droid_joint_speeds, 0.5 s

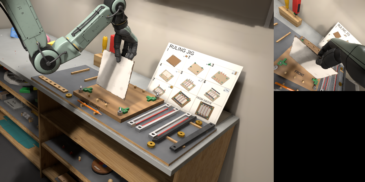R joints 20 16 118 9 -108 -14, 558 -124 992, -17 1 -99, 99 -1 -17, 0, tips 20 51 147, 26 68 148, 5 64 149, -16 62 144. Torso joints 697. Base. Camera -349 -937 1406, 72 55 -42, 64 -75 12

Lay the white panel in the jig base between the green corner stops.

[0.04, 0.01, -0.02, 0.01, 0.00, -0.02, 1.00, 0.000, 0.000, 0.000, 0.000, 0.000, 0.000, 0.000, 0.000, 0.000, 0.000, 0.000, 0.000, 0.000, 0.000, 0.000, 0.000]
